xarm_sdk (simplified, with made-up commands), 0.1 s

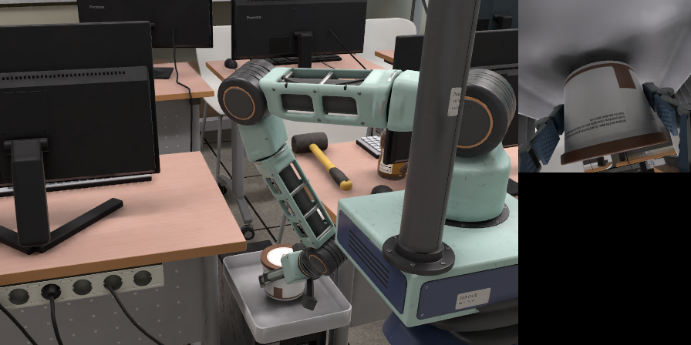R 451 109 568, 74 3 -68, -4 100 0, 102. Camera -605 518 1339, 87 -28 -40, -30 -95 1
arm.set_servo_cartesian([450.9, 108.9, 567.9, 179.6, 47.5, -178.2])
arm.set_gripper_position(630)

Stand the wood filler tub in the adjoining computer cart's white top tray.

arm.set_servo_cartesian([448.1, 108.9, 554.9, 179.6, 47.5, -178.2])
arm.set_gripper_position(570)
